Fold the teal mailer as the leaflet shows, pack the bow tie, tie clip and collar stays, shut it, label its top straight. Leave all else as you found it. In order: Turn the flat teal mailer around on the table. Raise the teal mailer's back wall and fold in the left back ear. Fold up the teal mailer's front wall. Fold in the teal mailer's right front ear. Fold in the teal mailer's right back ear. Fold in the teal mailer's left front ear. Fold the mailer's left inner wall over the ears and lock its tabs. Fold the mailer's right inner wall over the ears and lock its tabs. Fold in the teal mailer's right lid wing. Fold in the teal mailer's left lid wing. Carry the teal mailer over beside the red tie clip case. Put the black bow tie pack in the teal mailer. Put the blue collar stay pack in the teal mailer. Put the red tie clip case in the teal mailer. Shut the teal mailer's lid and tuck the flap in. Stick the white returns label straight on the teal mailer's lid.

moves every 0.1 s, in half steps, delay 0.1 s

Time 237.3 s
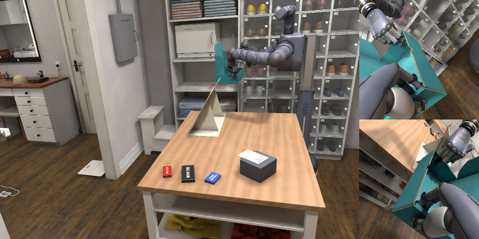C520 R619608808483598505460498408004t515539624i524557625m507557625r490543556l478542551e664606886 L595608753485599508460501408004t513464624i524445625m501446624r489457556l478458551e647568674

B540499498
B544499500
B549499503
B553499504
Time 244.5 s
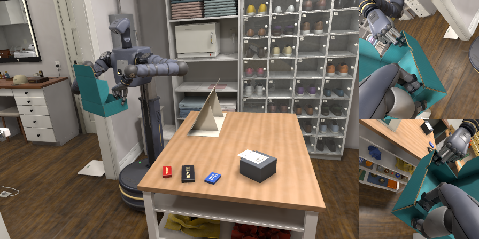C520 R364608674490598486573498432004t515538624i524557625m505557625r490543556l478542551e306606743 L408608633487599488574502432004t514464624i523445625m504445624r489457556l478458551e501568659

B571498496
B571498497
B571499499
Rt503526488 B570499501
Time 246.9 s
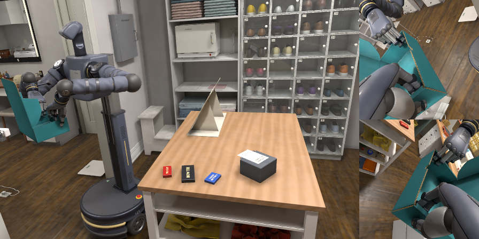C520 R306608604490598486573498431004t514538624i524557625m505557625r490543556l478542551e246606672 L349608563487599489573502431004t514464624i523445625m506445624r489457556l478458551e440568585

Lm498512494
Rt502525489 B504500500
B516500500
B530500501
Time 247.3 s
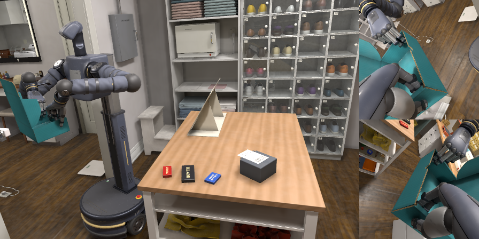C520 R305608604489598486572498431004t514538624i524557625m505557625r490543556l478542551e246606672 L348608563487598488572502431004t515464624i523445625m507445625r489457556l478458551e440568584

Lm498513492 B537500505
B531501507
B517501507
Lm499514492 B505501506
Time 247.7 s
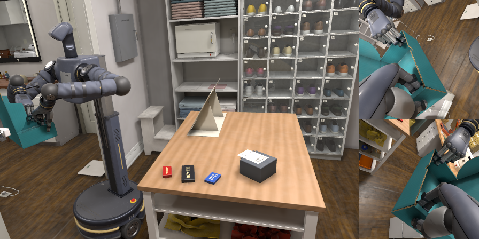C520 R294609591490599487572498431004t514538624i524557625m505557625r490543556l478542551e237606662 L337609550488599489572502431004t514464624i523445625m505445624r489457556l478458551e430568573

B501501507
Lm501516491 B502501511
Lm504518489 B505501517
B508501523
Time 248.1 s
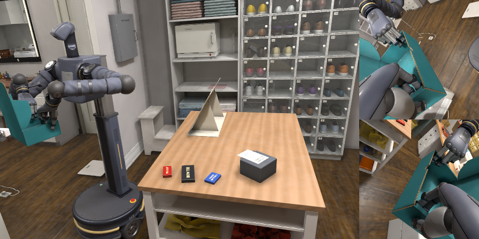C520 R299607592490598485575498433004t514538624i524557625m505557625r490543556l478542551e237606657 L344607553487598488575501433004t513464624i522445625m502445624r489457556l478458551e433568575

R493506487 L493506487m502516490 B510501529
Lm501515492 B511501535
B513501541
L506496506m501516491 B514501546
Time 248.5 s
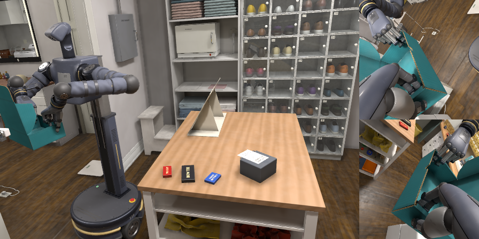C520 R304608583492599485580498441004t514538624i524557625m505557625r490543556l478542551e237606645 L353608547489599487580502441004t513464624i522445625m501446624r489457556l478458551e439568579

Lm504518489 B516501551
Lm503517490 B517501555
L500502498m498512493 B519502560
L504500502 B520502564
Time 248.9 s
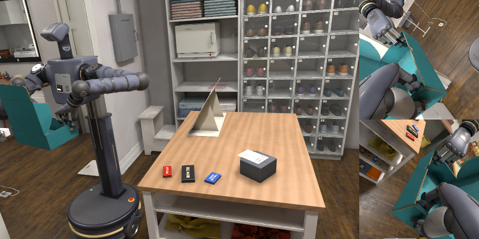C520 R317608572494599484589498454004t514538624i524557625m505557625r490543556l478542551e240606624 L370608545491599486589501454004t514464624i523445625m506446624r489457556l478458551e450568589

R504498502 Lm500514492 B521502567
Lm501516491 B522502569
B523502573
Lm500514492 B524502575
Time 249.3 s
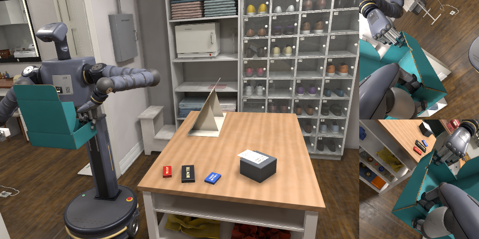C520 R336608561498598483596498474004t514538624i524557625m505557625r490543556l478542551e250606596 L394608546494599484597502474004t514464624i523445625m506446625r489457556l478458551e463568606

B524502578
Lm498512493 B525503580
L502498502m497511494 B526503582
B526503582
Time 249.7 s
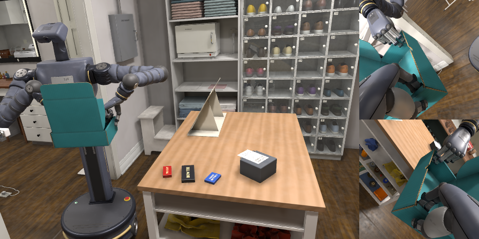C520 R361608554502599483600498498004t514538624i524557625m505557625r490543556l478542551e269606567 L421608553498599483600502498004t515464624i523445625m507445625r489457556l478458551e472568627

R500500500 Lm499514492 B526503582
Lm498513493 B526503583
B526503583
B526503583
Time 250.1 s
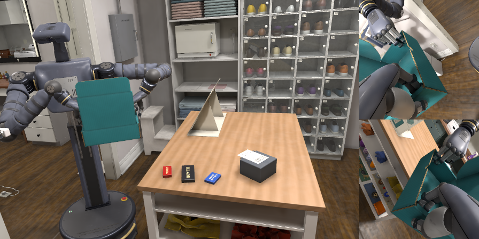C520 R388608552506599484597498524004t514538624i524557625m505557625r490543556l478542551e295606542 L446608567503599483597502524004t514464624i523445625m507445625r489457556l478458551e477568652

B526503582
B526503581
B525503580
B524503578
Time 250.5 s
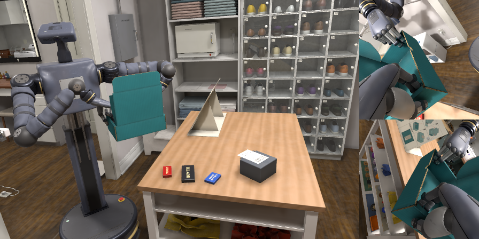C520 R414608558510599486588498548004t514538624i524557625m505557625r490543556l478542551e328606524 L467608587507599484588502548004t514464624i523445625m507445625r489457556l478458551e475568677

B523503575
B523503572
B522502568
B521502564
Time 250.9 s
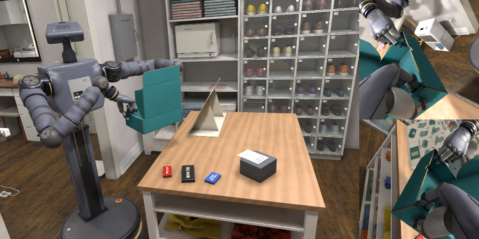C520 R437608569513599489574498567004t514538624i524557625m505557625r490543556l478542551e361606516 L481608610510599486574502567004t514464624i523445625m507445625r489457556l478458551e467568700

Ri497487495m500488494 B519502561
B518502558
B517502554
B515502550
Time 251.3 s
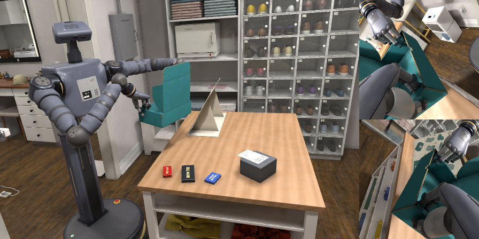C520 R452608582515599491560498580004t514538624i523557625m505557625r490543556l478542551e389606515 L488608630513599488560502580004t514464624i523445625m507446625r489457556l478458551e457568716

L500500498 B514502544
B512502539
B511502534
R498498498 B509502530
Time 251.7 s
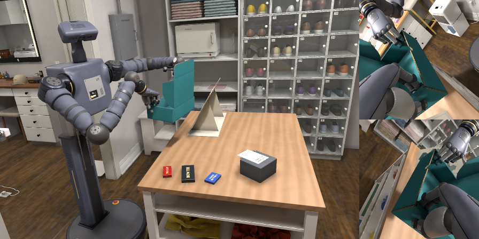C520 R462608592516599493549498587004t514538624i523557625m505557625r490543556l478542551e409606518 L491608645514599490548502587004t514464624i523445625m507446625r489457556l478458551e448568727

B508502525
B506502519
R498500498 L498498498 B504502514
L498498496t503473488i498511495m498513492 B502502509
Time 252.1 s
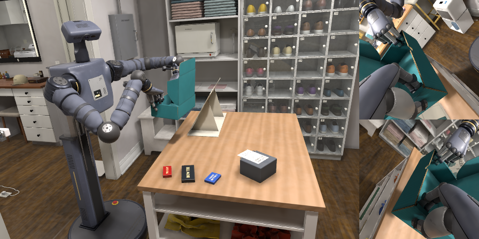C520 R466608598516599495542498591004t514539624i523557625m505557625r490543556l478542551e420606520 L491608653515599491542502591004t514464624i523445625m507445625r489457556l478458551e442568732

hold
hold
hold
L500500500
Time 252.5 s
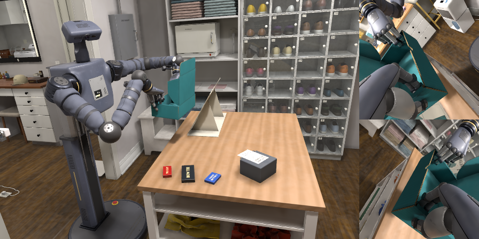C520 R467608598516599495542498591004t514538624i523557625m505557625r490543556l478542551e422606520 L491608653515599492541501591004t515464624i523445625m508445624r489457556l478458551e442568732

hold
hold
hold
R500500498 B500500500
